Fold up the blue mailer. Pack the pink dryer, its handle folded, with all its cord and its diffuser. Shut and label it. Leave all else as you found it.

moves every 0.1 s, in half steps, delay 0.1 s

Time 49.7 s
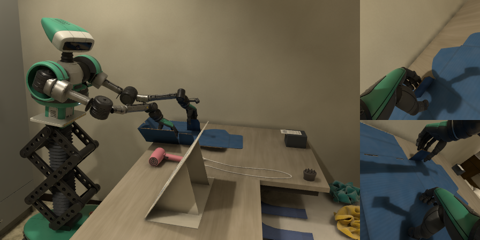C516 R485666733501600501592499540075t515502624i521592625m504592625r488593621l472594607e405605661 L524653773504600506445507417039t515480625i521426625m504426626r488426622l472423610e426612772

R499532498 L517510515496492499500i500505500r500505500
L520512520497490497500t500495500i500507500m500506500r500505500l500504500
L521512522497490497500t500495500i500507500m500506500r500505500l500505500
L521514522497490497500t500495500i500506500m500506500r500505500
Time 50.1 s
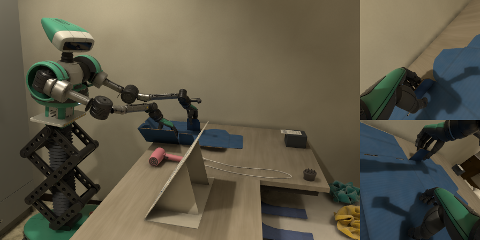C516 R485666733501600501592499540075t515501624i521592625m504592625r488593621l472594607e405605661 L527654776506600504451506413025t515473625i521433626m504434626r488432622l472428610e428608771

L521512522497490497500t500495500i500507500m500506500r500505500l500505500
L518512519497490497500t500495500i500507500m500506500r500505500l500505500
L514508516497492497500t500495500i500507500m500506500r500505500l500506500
L510508511t500495499i500507499m500506499r500506500l500506500
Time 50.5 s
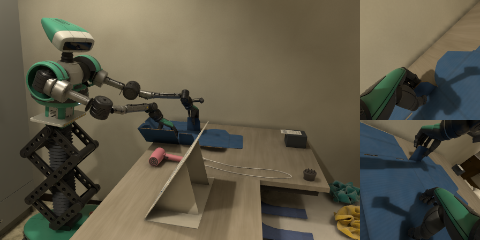C516 R485666733501600501592499540076t515501624i521592625m504592625r488593621l472594607e405605661 L530655780508600502457505410011t515467625i521441626m504441626r488438622l472435610e431602770

Rt503500501 L507504506t500495499i500508499m500506499r500506500l501506500
L505504503t500495500i500507500m500506500r500506500l501506500
L503502503m500505500r500506500l500506500
L503504505t500497499i500503499m500500499r500508500l500508500
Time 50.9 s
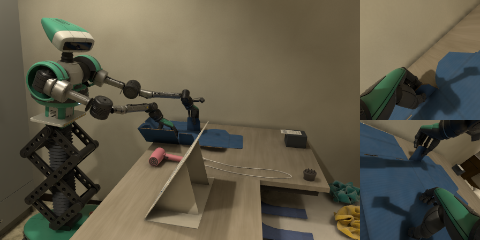C516 R485666733501600501592499540076t515502625i521592625m504593625r488593621l472594607e405605661 L530655781508600501457505410001t515464625i521446627m504448626r488445622l473442610e431602770

Rt502498500m500507501 L503504505t502483493i499510495m500502497l500507500
R499532498t501503500i500497500m500501500 L503504505t503471485i498517491m501505496
Rt500508500i500495500m500498500 L501502502t504468483i498520490m501507496
Rt500510500m500497500 L489492503501502496500t503470484i497522489m501508497l500502499
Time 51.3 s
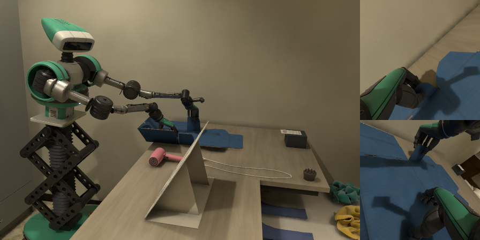C516 R485666733501600500592499540075t515501625i521590625m504592625r488593621l472594607e405605662 L529655782508600502457505410000t517459623i524446626m505449623r488452622l472449610e430603771

R497530497t500509501m500498501 L475482502500504492500t502471485r500501500
Rt500508501i500499501m500499501 L456480503499506489500i497523489
Rt501506501i500500501 L447482505498506491500m500508495
Rt501505500m500500501 L439490505498506491500
